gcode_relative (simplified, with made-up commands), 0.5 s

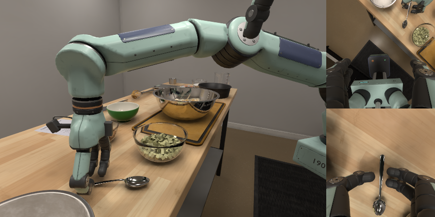R 808 -291 18, 5 1 -100, -28 -96 -3, 26, tips 0 -25 158, 15 23 161, -15 23 161. L 528 -60 360, 0 0 -100, 0 -100 0, 152, tips 0 92 177, 15 -91 178, -15 -91 178. Camera 764 101 320, -30 -90 -31, -95 32 1

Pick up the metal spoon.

T1 G91 G1 X-0.1 Y-0.7 Z-15.6 A0.0 B0.0 C0.0 S23.9
T1 M100 (index) 0.0 -2.0 -0.6
T1 M100 (middle) 0.0 -1.6 -0.4
